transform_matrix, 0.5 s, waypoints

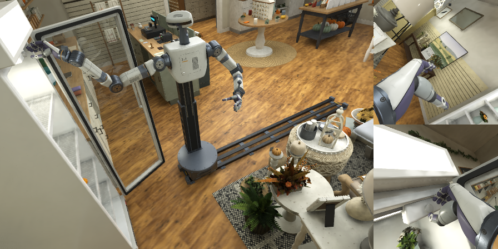R 177 -901 1202, 12 -99 -4, -71 -12 69, 35, tips 15 22 124, 21 72 125, 4 72 125, -13 73 122, -28 74 109. L 460 137 673, 20 -97 14, -98 -21 -5, 96, tips 15 12 123, 21 -106 124, 4 -106 125, -13 -107 122, -28 -104 102. Base. Camera 1516 -471 1524, -74 20 -64, 35 93 -12
right matrix: 0.692 -0.712 0.123 0.177 0.057 -0.116 -0.992 -0.901 0.720 0.693 -0.039 1.202; gripper: 0.035; thumb: 0.015 0.022 0.124; index: 0.021 0.072 0.125; middle: 0.004 0.072 0.125; ring: -0.013 0.073 0.122; little: -0.028 0.074 0.109
left matrix: -0.083 -0.975 0.204 0.460 0.124 -0.214 -0.969 0.137 0.989 -0.055 0.139 0.673; gripper: 0.096; thumb: 0.015 0.012 0.123; index: 0.021 -0.106 0.124; middle: 0.004 -0.106 0.125; ring: -0.013 -0.107 0.122; little: -0.028 -0.104 0.102
base: 0.000 0.000 0.000

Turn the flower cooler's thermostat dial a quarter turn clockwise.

right matrix: 0.691 -0.712 0.124 0.179 0.059 -0.116 -0.992 -0.925 0.720 0.693 -0.038 1.203; gripper: 0.036; thumb: 0.015 0.021 0.124; middle: 0.004 0.071 0.125; little: -0.028 0.075 0.109
left matrix: -0.083 -0.975 0.204 0.460 0.125 -0.214 -0.969 0.138 0.989 -0.055 0.139 0.673
